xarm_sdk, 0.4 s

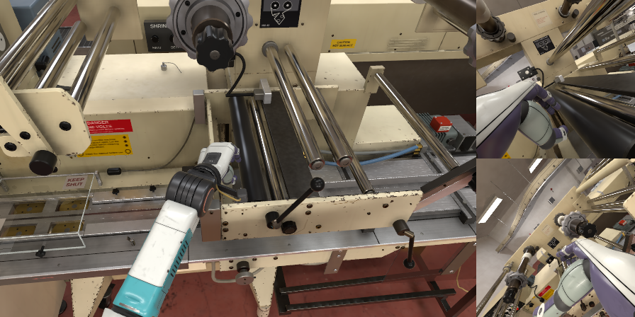R 387 -81 1653, 48 87 -10, 87 -49 -10, 93, tips 15 -10 122, 21 103 119, 4 105 123, -13 105 119, -28 101 98. L 742 180 1235, 43 -35 -84, -84 18 -51, 32, tips 15 -24 122, 21 -71 123, 4 -71 123, -13 -71 119, -28 -72 107. Camera 166 251 1805, 73 -10 -68, -11 -99 2
right.set_servo_cartesian([387.2, -80.6, 1653.3, -132.8, -81.8, 13.9])
right.set_gripper_position(850)
right.move_thumb(14.8, -9.7, 122.0)
right.move_index(21.3, 103.4, 119.1)
right.move_middle(3.9, 105.1, 122.9)
right.move_ring(-12.6, 105.4, 119.5)
right.move_little(-28.4, 101.5, 98.4)
left.set_servo_cartesian([741.8, 180.0, 1234.6, -148.8, -12.3, -109.6])
left.set_gripper_position(290)
left.move_thumb(15.2, -24.0, 122.1)
left.move_index(20.9, -70.7, 122.7)
left.move_middle(4.1, -70.9, 122.5)
left.move_ring(-13.0, -71.1, 119.0)
left.move_little(-27.7, -71.8, 107.3)

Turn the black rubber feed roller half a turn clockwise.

right.set_servo_cartesian([386.6, -80.3, 1653.5, -132.9, -81.9, 14.1])
left.set_servo_cartesian([741.8, 163.2, 1227.7, -148.6, -12.3, -109.5])
left.set_gripper_position(289)
left.move_thumb(15.2, -24.1, 122.1)
left.move_index(21.0, -71.0, 122.7)
left.move_middle(3.3, -71.4, 122.6)
left.move_ring(-12.9, -70.4, 118.9)
left.move_little(-27.2, -71.3, 107.3)
